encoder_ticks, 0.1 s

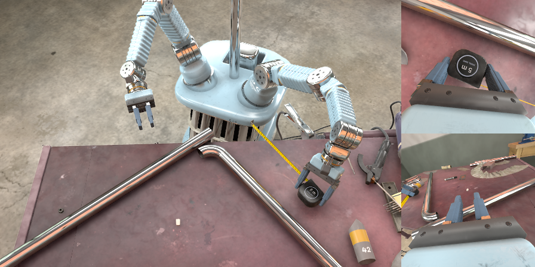R joints -42 17 -37 102 103 32 59, 643 -55 147, 76 64 -13, 64 -76 0, 28. L joints 52 38 60 45 145 -78 -35, 620 518 44, 51 -18 -84, -32 -95 1, 82. Torso joints 251. Camera 1308 509 1202, -53 -29 -80, -42 91 -5
1567,2238,1626,3203,3216,2416,2715,28,2636,2477,2730,2561,3694,1160,1648,82,251

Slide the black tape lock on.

1568,2238,1625,3202,3212,2416,2719,28,2603,2523,2720,2496,3674,1143,1604,72,251
